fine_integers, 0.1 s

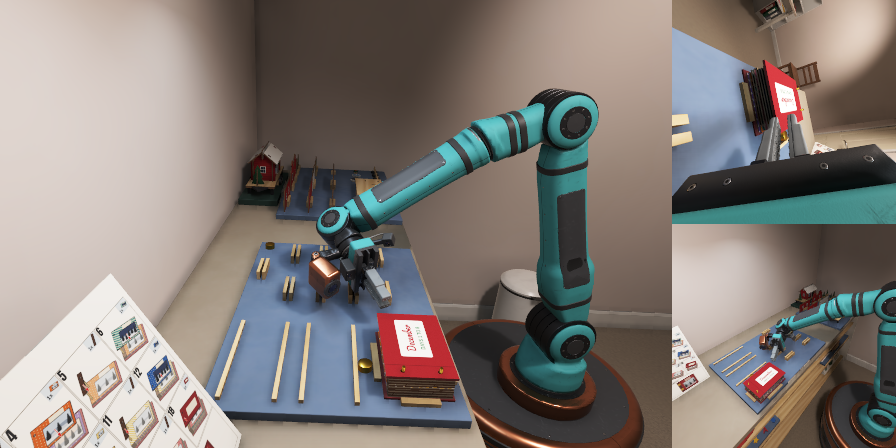R 274 -564 85, 91 33 -27, 29 -2 96, 12. Base. Camera 969 -741 532, -92 10 -38, 9 99 5
27370,-56430,8462,13010,16413,13503,1169,0,0,0

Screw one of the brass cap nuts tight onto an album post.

27050,-56657,8458,13047,16518,13384,1169,-9,-7,2
